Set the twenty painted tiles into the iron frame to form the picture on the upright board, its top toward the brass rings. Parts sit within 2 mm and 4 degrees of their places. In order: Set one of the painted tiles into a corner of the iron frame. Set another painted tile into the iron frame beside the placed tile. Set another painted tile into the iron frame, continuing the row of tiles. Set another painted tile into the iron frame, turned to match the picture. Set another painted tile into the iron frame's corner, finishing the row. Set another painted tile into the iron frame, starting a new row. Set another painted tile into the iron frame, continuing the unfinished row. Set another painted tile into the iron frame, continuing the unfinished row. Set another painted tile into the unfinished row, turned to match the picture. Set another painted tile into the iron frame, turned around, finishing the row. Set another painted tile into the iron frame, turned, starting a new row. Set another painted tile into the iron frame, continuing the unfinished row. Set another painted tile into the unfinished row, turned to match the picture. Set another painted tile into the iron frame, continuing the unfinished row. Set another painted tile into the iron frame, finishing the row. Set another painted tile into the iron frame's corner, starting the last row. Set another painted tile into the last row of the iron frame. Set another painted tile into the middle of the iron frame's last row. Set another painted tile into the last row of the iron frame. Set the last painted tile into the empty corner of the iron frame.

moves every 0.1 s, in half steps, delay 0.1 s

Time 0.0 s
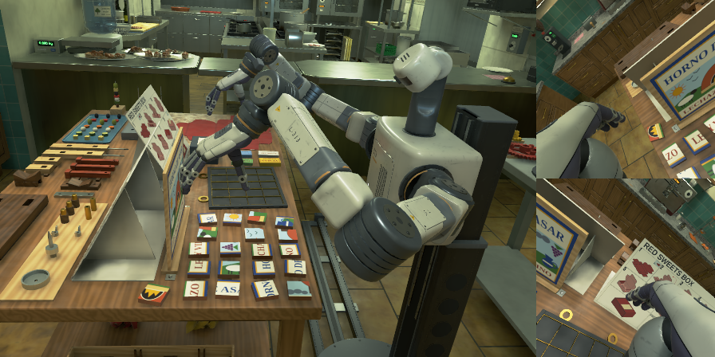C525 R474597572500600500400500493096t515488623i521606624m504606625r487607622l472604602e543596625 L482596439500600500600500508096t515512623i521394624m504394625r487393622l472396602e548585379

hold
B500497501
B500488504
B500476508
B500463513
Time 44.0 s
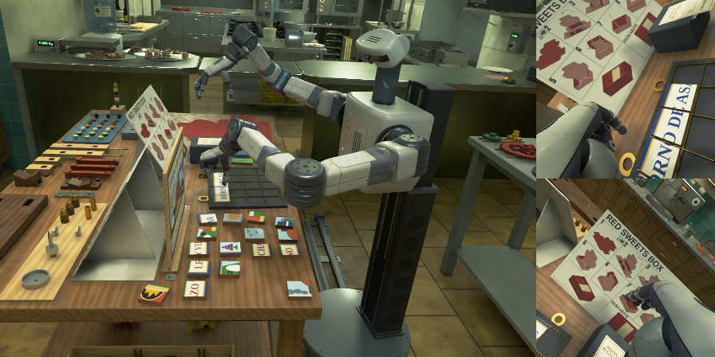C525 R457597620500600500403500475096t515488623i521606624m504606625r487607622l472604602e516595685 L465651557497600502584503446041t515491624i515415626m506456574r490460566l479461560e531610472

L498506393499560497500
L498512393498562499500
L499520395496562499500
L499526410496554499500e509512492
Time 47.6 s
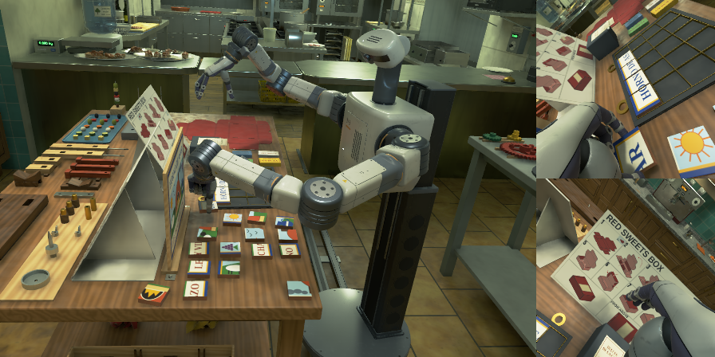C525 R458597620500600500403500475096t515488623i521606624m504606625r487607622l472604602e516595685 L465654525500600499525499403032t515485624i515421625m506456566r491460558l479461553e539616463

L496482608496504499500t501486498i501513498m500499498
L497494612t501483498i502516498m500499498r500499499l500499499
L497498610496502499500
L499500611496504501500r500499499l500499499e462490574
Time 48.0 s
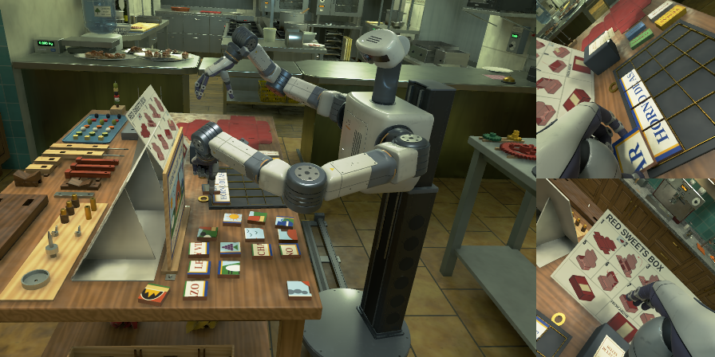C525 R457597620500600500403500475096t515488623i521606624m504606625r487607622l472604602e516595685 L464651547501600497522497403032t515485624i515421625m506455563r490459557l478459552e531612474

L498500615496504501500r500498499e465482579
L498500615497504501500
L497500612498504499500
L499502613498504499500t500485498e477478593
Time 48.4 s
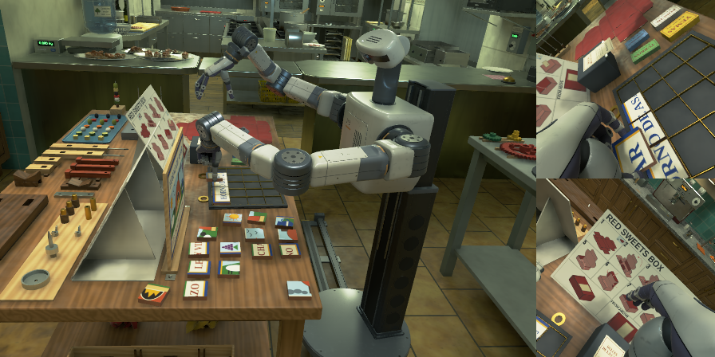C525 R457597620500600500403500475096t515488623i521606624m504606625r487607622l472604602e516596685 L463651571501600494519494402031t515485624i515421626m506455563r490457556l478458551e523610490

L497504612496502501500e481468601
L497506612496502501500e490480608
L498514615497504501500t501486498i501515498e494498620
L497518597498504499500e507504607
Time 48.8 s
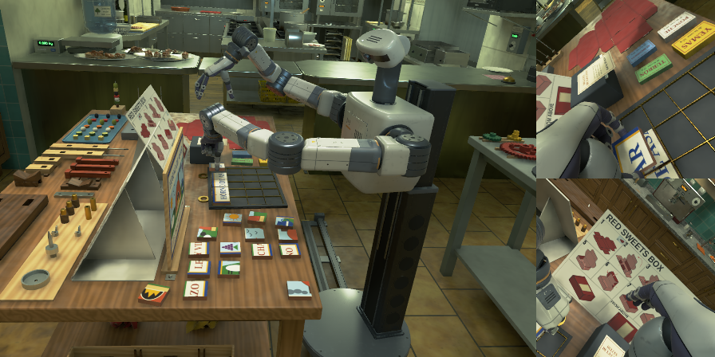C525 R457597620500600500403500475096t515488623i521606624m504606625r487607622l472604602e516595685 L463652594502600491517491402032t515485624i515421626m506455563r490457556l478458551e519606512

L498522568i501514498
L499516537
L500508515499500502500
L499500502
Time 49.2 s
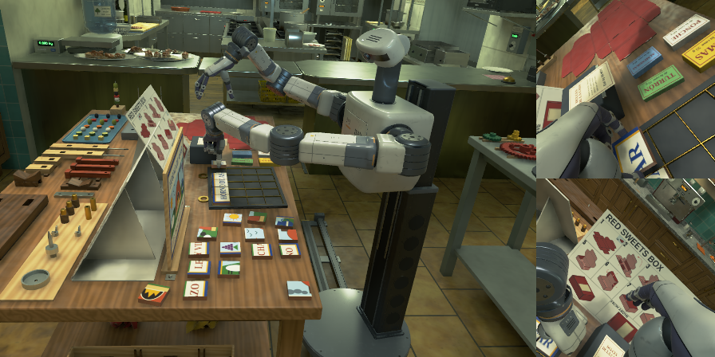C525 R457597620500600500403500475096t515488623i521606624m504606625r487607622l472604602e517595685 L463656607502599490516490402032t515485624i515421625m506455563r490457556l478458551e520607530

hold
hold
L500508500499500497500
L501516498
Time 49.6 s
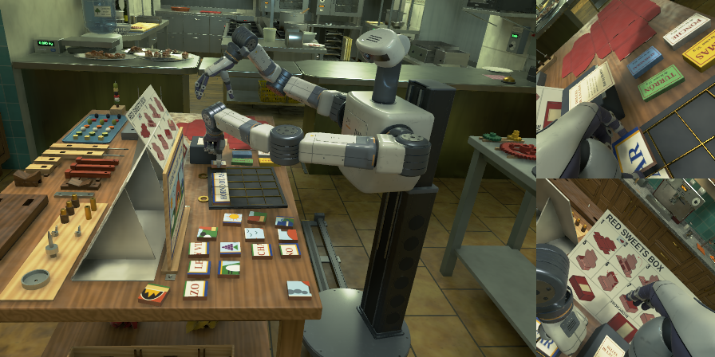C525 R457597620500600500403500475096t515488623i521606624m504606625r487607622l472604602e517595685 L463656607502599489516489402032t515485624i515421625m506455563r490457556l478458551e520607530

L503520499499500497500
L501518498e499504502
L500510500e499498504
Le500498500
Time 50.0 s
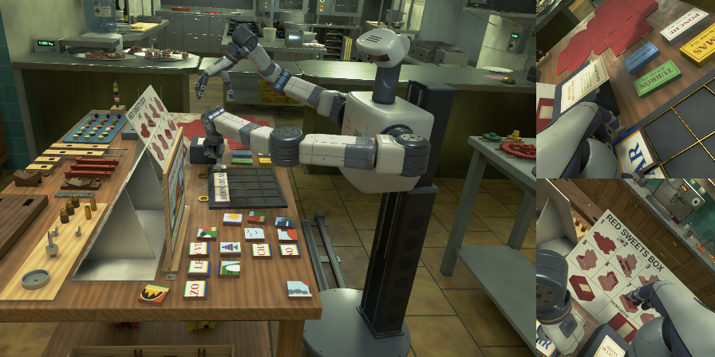C525 R457597620500600500403500475096t515488623i521606624m504606625r487607622l472604602e517595685 L463660606503599489516488402032t515485624i515421625m506455563r490457556l478458551e521608531

hold
L500500500
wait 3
R500504500 L502504501
R500508500e500508500 L500506500e499504502
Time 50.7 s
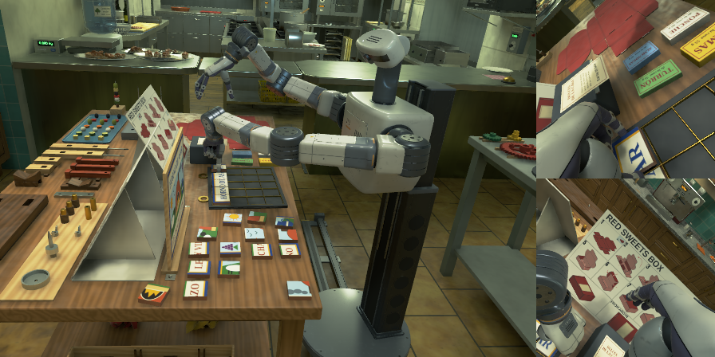C525 R457597620500600500403500475096t515488623i521606624m504606625r487607622l472604602e516595685 L463660606503599489516488402032t515485624i515421625m506455563r490457556l478458551e521608531

L500506500
hold
hold
hold
Lt501491499i501509499
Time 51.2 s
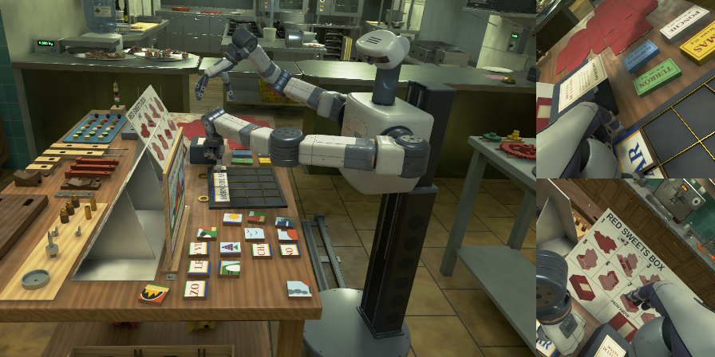C525 R457598620500600500403500475096t515488623i521606624m504606625r487607622l472604602e516596685 L463661606503599489516488402032t515485624i515421625m506455563r490457556l478458551e521609531

Lt500498500i500502500
Lt500502500i500498500
Lt500503500i500496500
Lt500504500i500495500
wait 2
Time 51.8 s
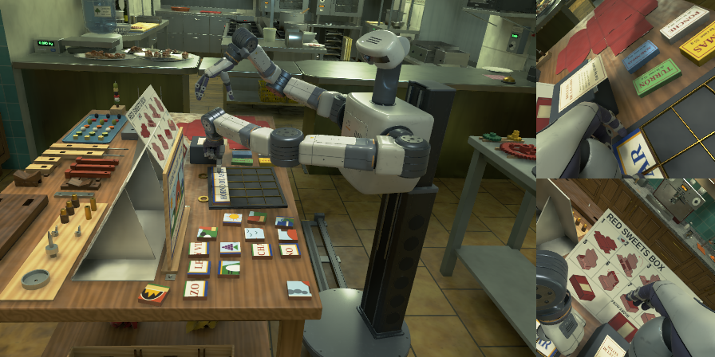C525 R457598620500600500403500475096t515488623i521606624m504606625r487607622l472604602e516596685 L463661606503599489516488402036t515488625i515418625m506455563r490457556l478458551e521609531

Li500498500
L500498500i500498500
L500488500
L499476496500498500500m500500502r500501501l500501501
L502466486500490500500i500501500m500501506r500501502l501502503
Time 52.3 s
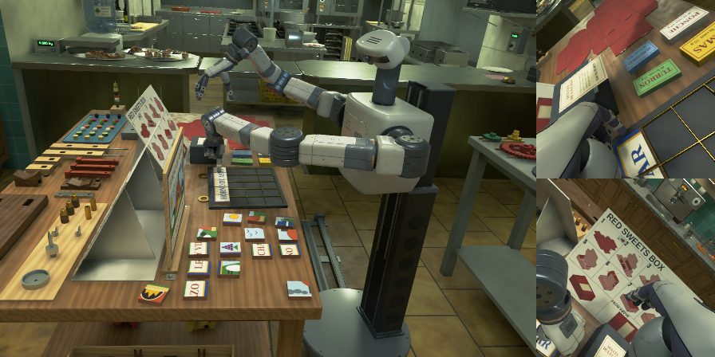C525 R457598620500600500403500475096t515488623i521606624m504606625r487607622l472604602e516596685 L463660606503599489516488402040t515491625i515415625m506455563r490457556l478458551e520608531

L506462466502480501500m500502507r500502506l501502505
L513466437502466501500m500501507r500501504
L518476414504454501500m500500506r500503504e499462368
L524486396504450501500t500499500r500502503l500500502
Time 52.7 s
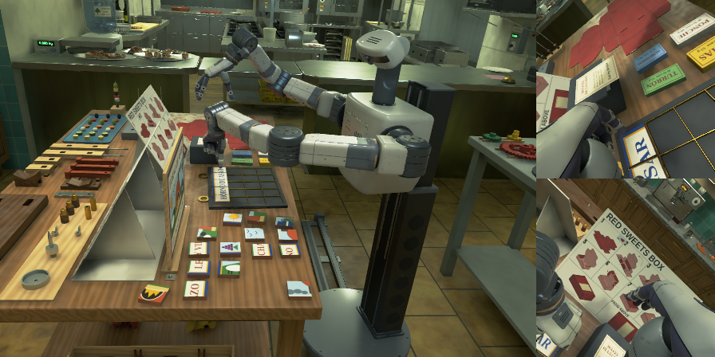C525 R457598620500600500403500475096t515488623i521606624m504606625r487607622l472604602e516596685 L464653600504599490529489405039t515491625i515416625m506457570r490459561l479461555e519604519

L529494392504450501500r500501503
L530498390504450501500l500500502
L530498390504450501500l500500502e541462387
L528500389502450501500r500499502e546464399
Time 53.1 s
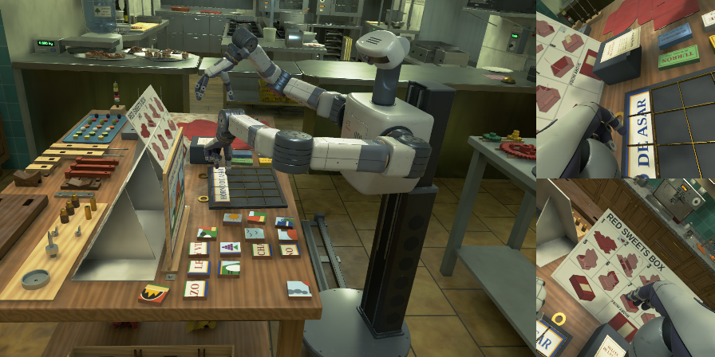C525 R457598620500600500403500475096t515488623i521606624m504606625r487607622l472604602e516597685 L469651578505600495561493421039t515490625i515416625m506456574r490461564l479461558e523597490

L528500389501448503500
L527500391501448503500
L527502391501450503500
L527504391501450503500e555488429
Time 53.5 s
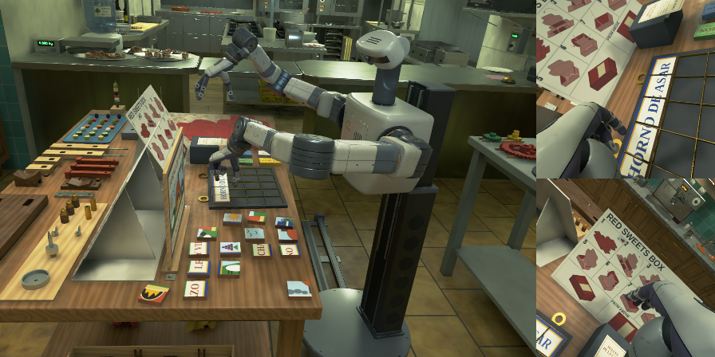C525 R457598620500600500403500475096t515488623i521606624m504606625r487607622l472604602e516597685 L475651555504600498586496448039t515490625i515416625m506456574r490460566l478461559e534591470

L527510391499450502500
L527516391499450504500
L525524399499454504500
L519530424499464502500
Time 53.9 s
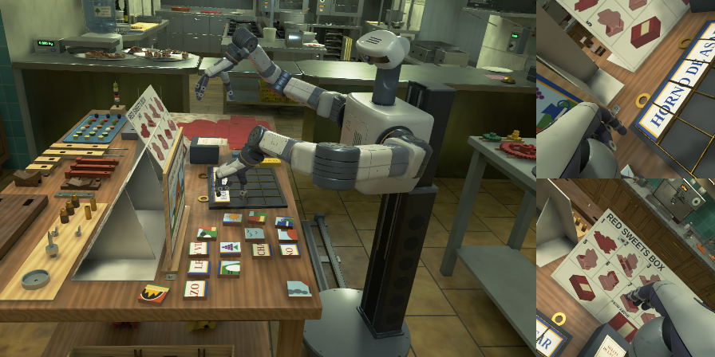C525 R457598620500600500403500475096t515488623i521606624m504606625r487607622l472604602e516597685 L481653532501600500598499482039t515490625i515416625m506456574r490460566l478461559e546590456

L512528455500476500500e517508484
L503518482e506502495
L499506496
L500502500498500499500
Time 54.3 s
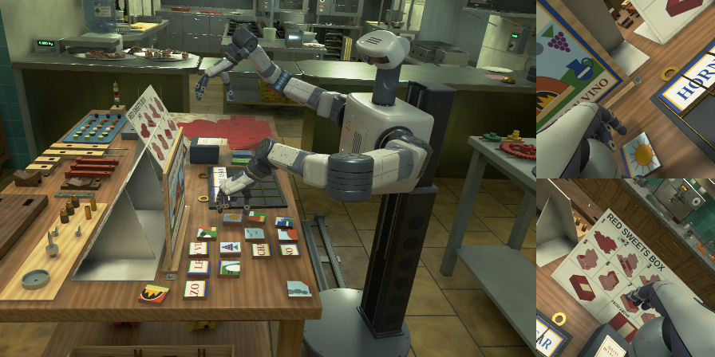C525 R457598620500600500403500475096t515488623i521606624m504606625r487607622l472604602e516597685 L484658521500600501600500501039t515490625i515416625m506456574r490460566l478461559e551593450

hold
hold
L500512500
L500526500
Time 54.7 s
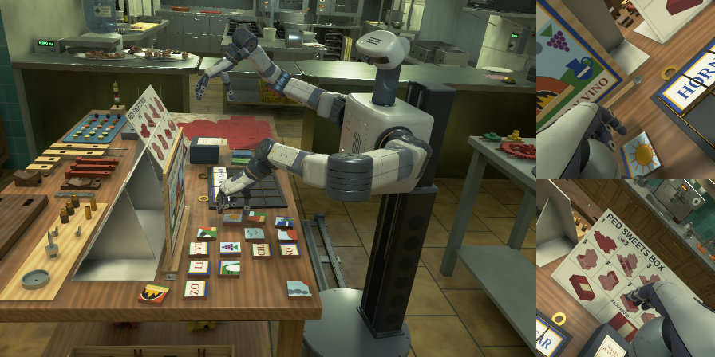C525 R457598620500600500403500475096t515488623i521606624m504606625r487607622l472604602e516597685 L484658521500600500600500501039t515490625i515416625m506456574r490460566l478461559e551593451

L500530500
L498524499
L500514500
hold
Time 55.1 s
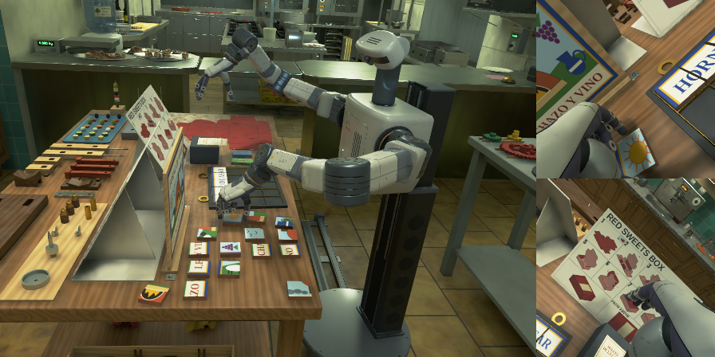C525 R457598620500600500403500475096t515488623i521606624m504606625r487607622l472604602e516597685 L484663521500600500600500501039t515490625i515416625m506456574r490460566l478461559e550596451

hold
hold
Lt500496500i500505500
hold
Li500505500
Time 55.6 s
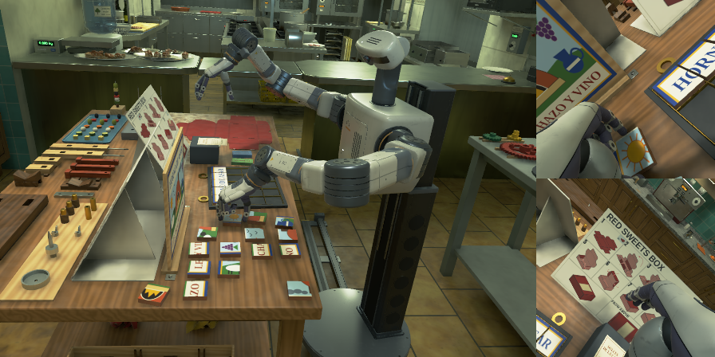C525 R457598620500600500403500475096t515488623i521606624m504606625r487607622l472604602e516597685 L484664521500600500600500501036t515488625i515418626m506456574r490460566l478461559e550596451

Lt500501500i500504500
Lt501487498i502514498m500500499r500500499
Lt502472494i503527494m500500497r500500497l501500497
Lt503461489i504535489
Lt502467492i503531492m500500497r500500497
L500492500t502471494i504529493m500500497r500500497l501499498
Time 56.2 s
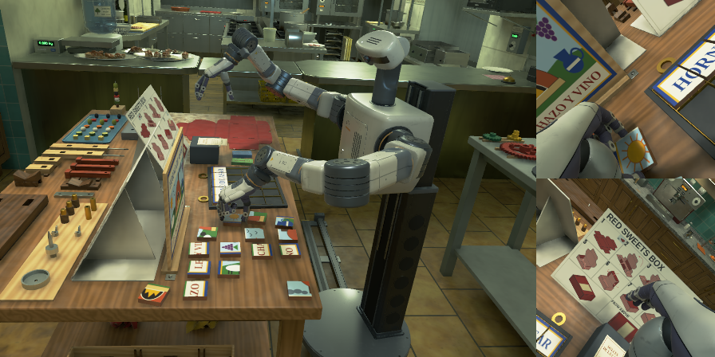C525 R457598620500600500403500475096t515488623i521606624m504606625r487607622l472604602e516597685 L484664521500600500600500501031t515485624i514423625m506456571r490460563l479461557e550596451

L500482500t501477496i504523496m500500497l501499498
L500466506499498502500t500483497i503517497m500500497r500500497l500500498
L502452520501496504500t500487498i502513498m500500497r500500497l500500498e492474512
L505450544500494508500t500491499i501510499m500500497l500500498e477470526
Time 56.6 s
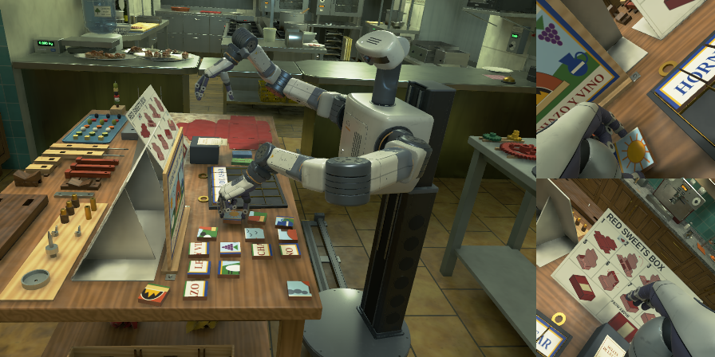C525 R457598620500600500403500475096t515488623i521606624m504606625r487607622l472604602e516597685 L484660521500600500600500501031t515485624i515422625m506456568r491460561l479460555e550595451

L508460574498490512500t500493499i501508499m500500497r499499498l500499498e454476548
L513482598500486515500t500492499m500499498e434486572
L514504611499484516500t500488499i501511499
L513518600498486514500t501484498i502514498m500499499r500499499l500499499
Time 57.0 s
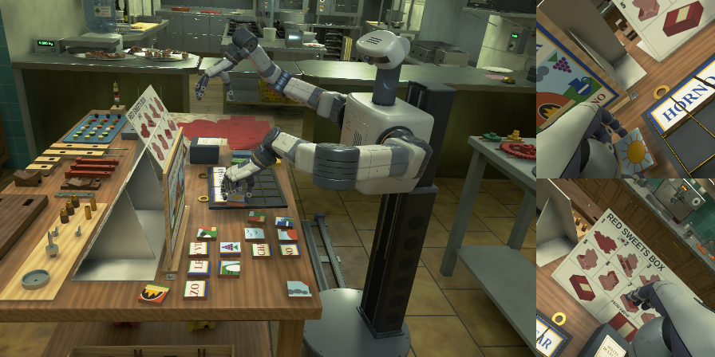C525 R458598620500600500403500475096t515488623i521606624m504606625r487607622l472604602e516597685 L485652535492600499599508508032t515487624i515422625m507456564r490459558l479459552e542590460

L508522574499490510500t502482497i502517497
L504516541r500499499
L502508515499498502500t501484498i501516497m500500499r500499499
hold
